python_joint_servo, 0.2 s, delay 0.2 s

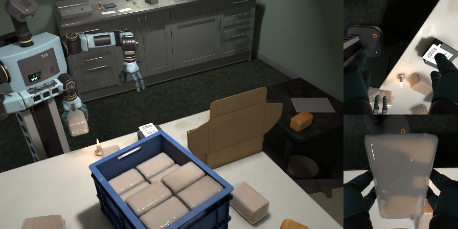R joints 87 25 -90 108 95 -87 21, 363 -11 174, -15 6 -99, 46 89 -1, 76, tips 19 -44 131, 19 48 131, -19 47 131, -19 -45 131. L joints 79 66 -66 106 94 -100 -136, 456 290 252, 1 -10 -99, 100 7 0, 112, tips 18 66 131, 19 -66 131, -19 -66 131, -19 66 131. Torso joints 724. Base. Camera 1602 -653 1064, -56 60 -57, 76 65 -6
right.servo_j([1.513, 0.432, -1.574, 1.892, 1.664, -1.516, 0.360])
right.gripper.move(0.076)
right.move_thumb(0.019, -0.044, 0.131)
right.move_index(0.019, 0.048, 0.131)
right.move_middle(-0.019, 0.047, 0.131)
right.move_ring(-0.019, -0.045, 0.131)
left.servo_j([1.377, 1.153, -1.154, 1.858, 1.633, -1.747, -2.370])
left.gripper.move(0.112)
left.move_thumb(0.018, 0.066, 0.131)
left.move_index(0.019, -0.066, 0.131)
left.move_middle(-0.019, -0.066, 0.131)
left.move_ring(-0.019, 0.066, 0.131)
torso.move(0.724)
base.move(0.000, 0.000, 0.000)

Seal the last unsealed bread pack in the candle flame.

right.servo_j([1.431, 0.355, -1.633, 1.830, 1.577, -1.435, 0.345])
right.gripper.move(0.061)
right.move_thumb(0.019, -0.040, 0.131)
right.move_index(0.019, 0.042, 0.132)
right.move_middle(-0.019, 0.042, 0.132)
right.move_ring(-0.019, -0.040, 0.132)
left.servo_j([1.377, 1.153, -1.153, 1.858, 1.634, -1.747, -2.370])
left.move_middle(-0.019, -0.066, 0.132)
